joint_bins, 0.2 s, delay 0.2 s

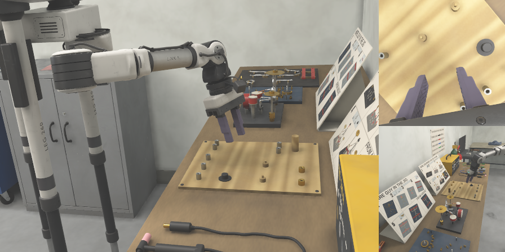R joints 74 101 -88 128 85 -79 -95, 667 -72 90, 25 -6 -97, -47 -88 -7, 42. Torso joints 653. Base. Camera 854 -1147 521, -26 90 -34, 97 25 -8

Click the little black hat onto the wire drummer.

141 123 118 128 116 137 100 98 129 128 128 128
